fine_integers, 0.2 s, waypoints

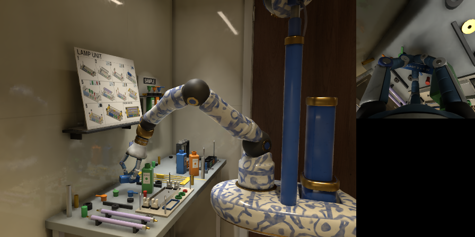R 593 80 75, 30 15 -94, -89 -32 -33, 18, tips 0 -12 143, 7 -1 142, -29 15 147. Base. Camera -36 1140 430, 35 -93 -8, -94 -35 0
59327,8019,7516,-23243,16214,-2390,1809,0,-1208,14301,663,-56,14246,-2854,1536,14651,0,0,0

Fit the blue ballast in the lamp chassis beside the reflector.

57284,11517,8950,-25674,12322,-4015,320,0,-411,13858,-634,-366,13446,-546,336,13650,4,0,-2
